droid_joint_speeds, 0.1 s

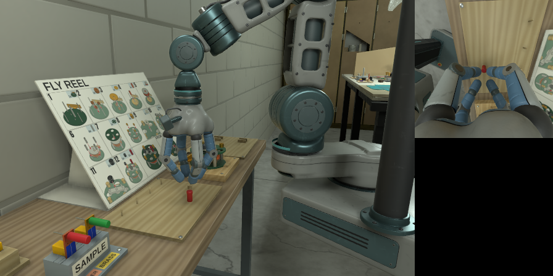R joints -57 4 -10 137 0 53 69, 296 332 69, 0 0 -100, 96 -28 0, 22, tips 0 -21 158, 21 0 158, 0 21 157, -21 0 158. Torso joints 583. Base. Camera -233 713 317, 75 -62 -25, -64 -77 -1

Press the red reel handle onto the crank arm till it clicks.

[0.00, 0.00, 0.00, 0.00, 0.00, 0.00, 0.00, 0.86, 0.000, 0.000, 0.000, 0.000, 0.000, 0.000, 0.000, 0.000, 0.000, 0.000, 0.000, 0.000, 0.000, 0.000, 0.000, 0.00]
